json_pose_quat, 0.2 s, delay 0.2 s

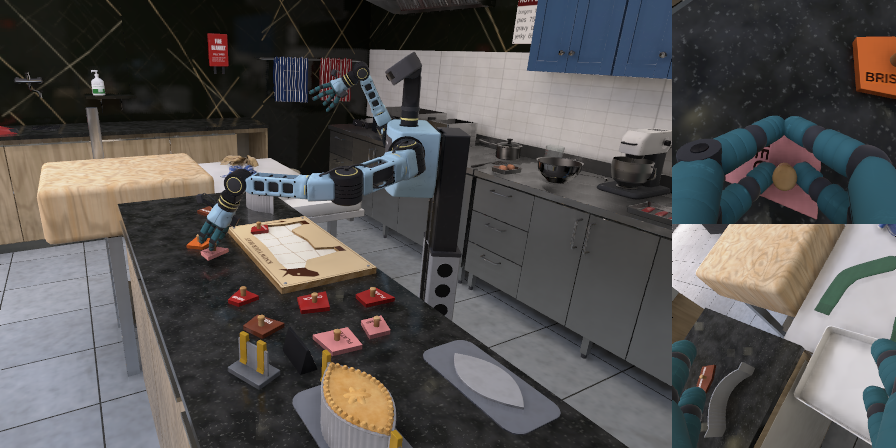R 398 -465 406, 80 -8 -60, -41 -80 -44, 112, tips 19 -66 131, 19 66 131, -19 66 131, -19 -66 131. L 670 393 64, 47 -7 -88, -16 -99 0, 0, tips 19 7 130, 19 -6 131, -19 -12 131, -19 14 131. Base. Camera 258 1689 612, 2 -94 -34, -100 -4 3
{"right": {"position": [0.398, -0.465, 0.406], "rotation": [0.105, -0.843, 0.298, -0.435], "gripper": 0.112, "thumb": [0.019, -0.066, 0.131], "index": [0.019, 0.066, 0.131], "middle": [-0.019, 0.066, 0.131], "ring": [-0.019, -0.066, 0.131]}, "left": {"position": [0.670, 0.393, 0.064], "rotation": [0.018, 0.967, -0.077, 0.242], "gripper": 0.000, "thumb": [0.019, 0.007, 0.130], "index": [0.019, -0.006, 0.131], "middle": [-0.019, -0.012, 0.131], "ring": [-0.019, 0.014, 0.131]}, "base": [0.000, 0.000, 0.000]}

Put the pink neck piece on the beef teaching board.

{"right": {"position": [0.397, -0.467, 0.406], "rotation": [0.105, -0.843, 0.297, -0.436]}, "left": {"position": [0.651, 0.320, 0.120], "rotation": [-0.024, 0.966, 0.086, 0.241], "thumb": [0.019, 0.004, 0.129], "index": [0.019, -0.003, 0.129], "middle": [-0.019, -0.006, 0.129], "ring": [-0.019, 0.007, 0.129]}}
